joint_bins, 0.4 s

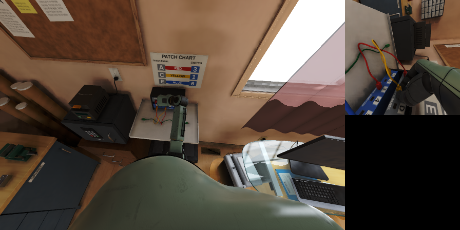R joints 23 21 94 41 -76 -107, 729 -126 141, 69 -23 -68, 31 95 -1, 2, tips 21 41 149, 22 70 151, 8 54 75, -14 51 67. Torso joints 785. Head -15 54. Camera 101 -20 826, 57 -15 -81, -26 -96 0

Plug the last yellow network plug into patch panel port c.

130 136 114 133 128 120 0 129 135 126 129 121 125 128 128 128 128 128 128 128 128 128
